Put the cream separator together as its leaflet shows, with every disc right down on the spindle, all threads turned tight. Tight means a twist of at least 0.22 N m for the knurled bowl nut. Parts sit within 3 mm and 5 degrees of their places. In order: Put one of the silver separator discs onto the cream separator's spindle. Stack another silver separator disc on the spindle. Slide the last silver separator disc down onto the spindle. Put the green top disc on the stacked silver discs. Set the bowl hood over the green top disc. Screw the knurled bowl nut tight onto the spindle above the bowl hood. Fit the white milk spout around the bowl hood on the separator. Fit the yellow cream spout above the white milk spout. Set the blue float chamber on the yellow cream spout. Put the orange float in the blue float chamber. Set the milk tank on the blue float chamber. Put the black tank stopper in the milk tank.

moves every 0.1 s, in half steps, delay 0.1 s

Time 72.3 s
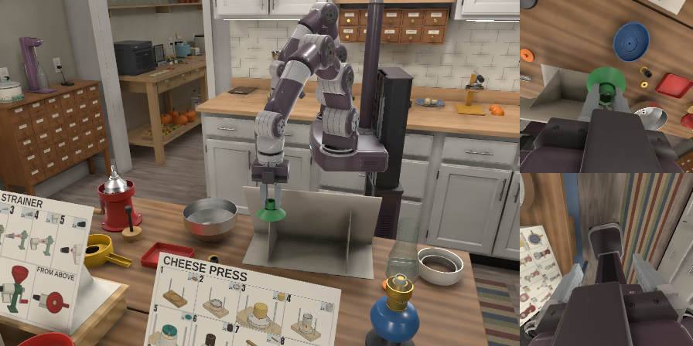C523 R514619641500600500508500600094e561513668 L502628494500600500402500519027e539530543

hold
B503499501
B508496502
B514493503
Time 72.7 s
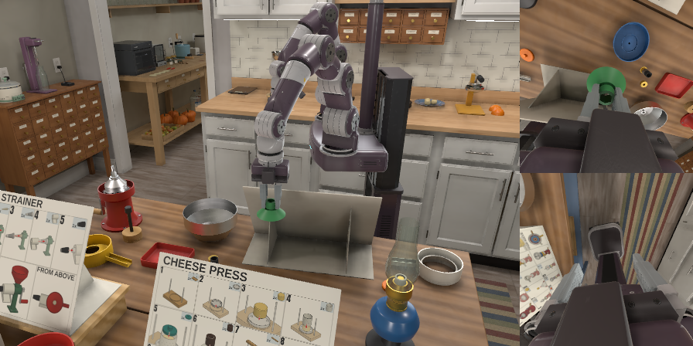C523 R513619641500600500508500600094e561513668 L502628494500600500402500518027e538530543

B520490504
B526487506
B531484507
B536482508
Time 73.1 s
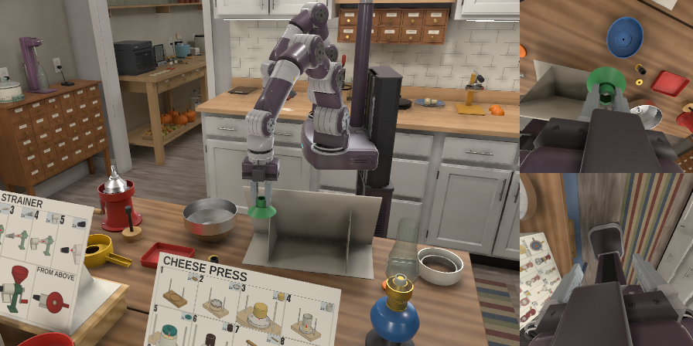C523 R503619645500600500506500600094e552513673 L495628499500600500401500517027e531530547

B541479509
B546477510
B549475511
B553473511
